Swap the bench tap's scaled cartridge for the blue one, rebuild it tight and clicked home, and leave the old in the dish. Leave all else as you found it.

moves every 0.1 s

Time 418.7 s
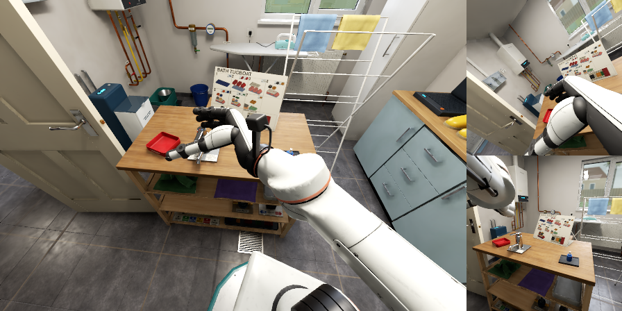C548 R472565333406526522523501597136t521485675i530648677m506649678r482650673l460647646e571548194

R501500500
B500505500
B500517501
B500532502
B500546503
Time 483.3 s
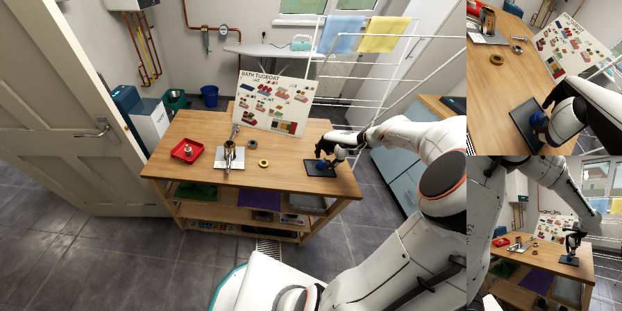C548 R604644376500600499465501593028t521532677i522602678m509562606r486557594l470555584e567536270

R500506499t500506500i500491500
R500503499t500505500i500496500
Ri500496500
Rt501507498i501493498m500500498r500500499l501500499
Rt501517495i502482495m500499495r500500496l501501496
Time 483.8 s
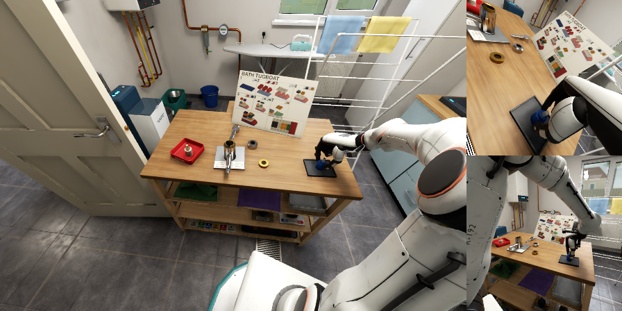C548 R604646376500600499465501593016t522540676i522594678m509561605r486557594l470555584e567536271

Rt502529491i504472491
Rt503534488i505468488m500500495r500500496l501501496
Rm500500495r500500496l501501497
Ri505468488r500500496l501501497
Rm500500496r500501496l500501497
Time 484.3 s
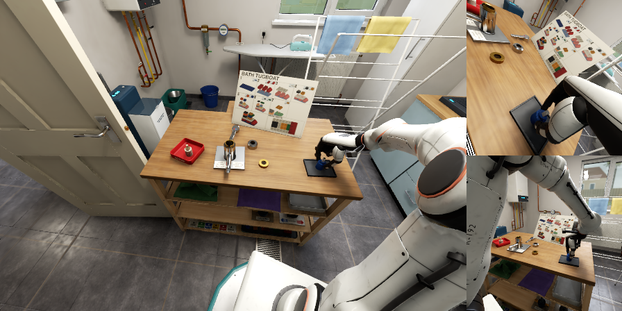C548 R604646376500600500464501593012t522543676i522592677m509561597r486557587l470557578e567536271

Rm500500496r500501496l500501497
hold
Rm500500496r499501496l500501497
R499499499
Rm500501497r499501497l500501498
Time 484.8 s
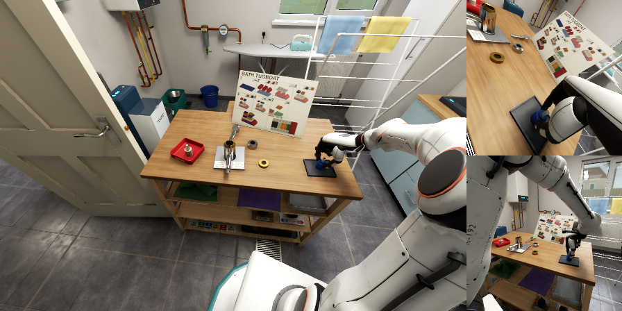C548 R604646376500600500465501593013t522543676i522592677m509561591r486558582l469559574e567536271

hold
Rm500502499r500502499l500501499
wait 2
R494495500500501500500m500501499r499502499
R487490501500503500500
R476486503500507500500
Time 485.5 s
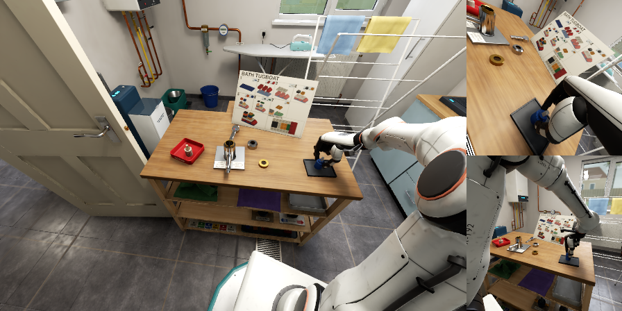C548 R602645376500600499466501594014t522543676i522592677m509564589r486561580l469560572e565535270

R468484504500510500500
R458482505500513500500
R454482505500515499500
R454482506500515499500
R458484506500514500500
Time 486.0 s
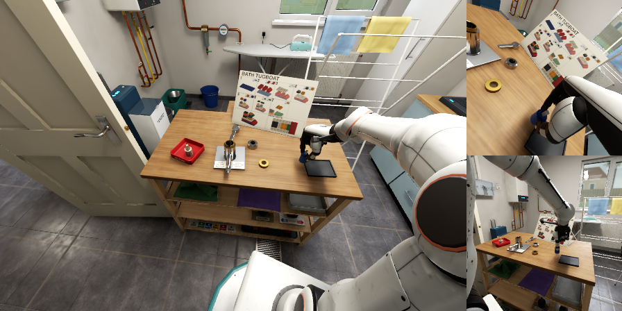C548 R582637379501600499487501599014t522543676i522592677m509564589r485561579l469560572e553531259

R462486505500513500500
R463487504501512500500
R463486505501512500500
R463487505500512500500
R463488505500513500500
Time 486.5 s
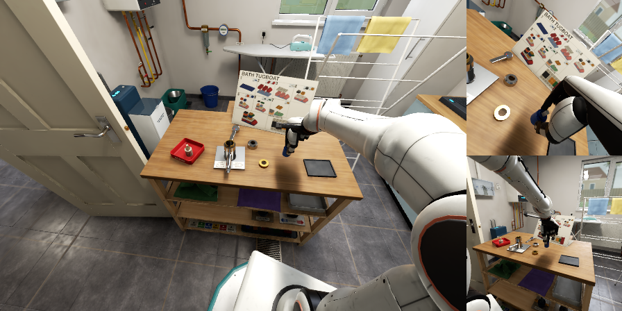C548 R561630383501600500511500599014t522543676i522592677m509564589r485561579l469560572e548530253

R460488505500514500500
R456486507500515500500
R453485508500515500500
R451486508500516500500
R450486507500516500500
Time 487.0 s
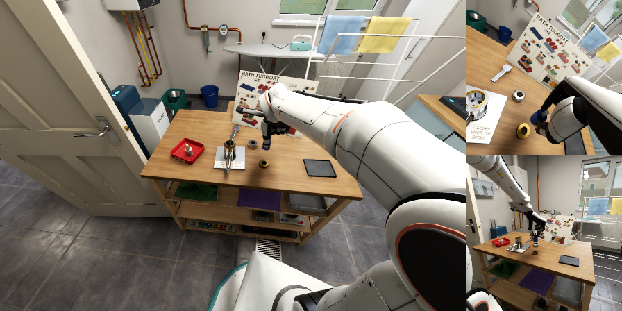C548 R535622387501600500540500592014t522543676i522592677m509564589r485561579l469560572e544530257

R449487507500516500500
R450488507500516500500
R449489508500516500500
R451491507500515501500
R457495506499513501500
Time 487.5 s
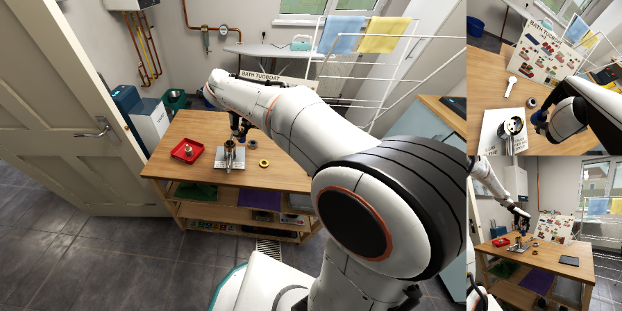C548 R507616391501600501565499576014t522543676i522592677m509564589r485561579l469560572e534535271

R468500505499511500500
R478505503499508500500
R488506501500504501500
R497502500500501501500
R501499499
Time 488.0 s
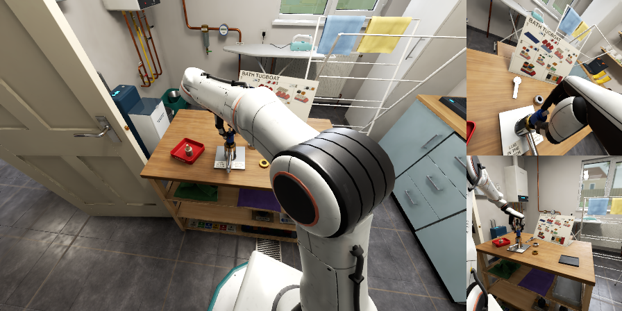C548 R496618393501600500575499567014t522543676i522592677m509564589r485561579l469560572e526539279

Rt505532489
hold
hold
hold
hold
R502499499
